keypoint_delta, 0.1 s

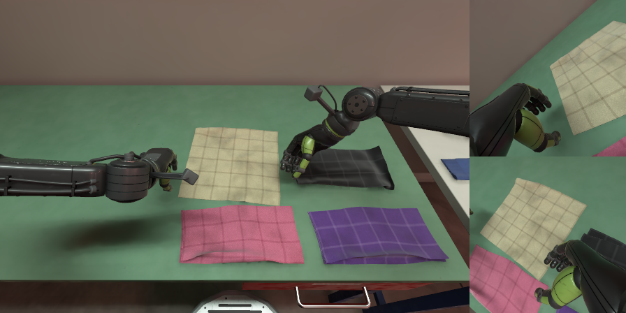R 143 478 333, -43 67 -60, -18 59 78, 46, tips 15 16 124, 21 77 125, 4 78 125, -13 78 122, -27 79 109. L -173 512 334, -2 99 11, 2 11 -99, 46, tips 15 -16 124, 21 -77 125, 4 -78 125, -12 -77 121, -28 -80 109. Base. Head 0 52. Camera 1404, 0 78 62, 100 0 0

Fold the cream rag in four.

R491486502508531521514514522t500500500i500500500m500500500r500500500l500501501 L504489518499500491501502500t500500500i500500500m500500500r500500500l500500500 B500500500 E500500
